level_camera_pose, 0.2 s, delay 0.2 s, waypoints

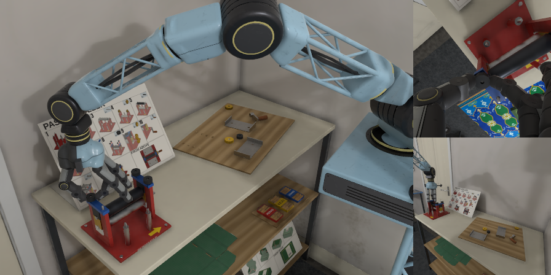R -323 694 838, 0 100 0, 99 0 16, 19, tips 0 -22 175, 30 101 174, 0 20 177, -30 102 173. Camera 1707, 0 52 85, 100 1 0
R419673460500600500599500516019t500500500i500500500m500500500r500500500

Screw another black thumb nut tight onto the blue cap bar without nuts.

R420673460500600500600500497005t500534482i500495502m500449467r500495502
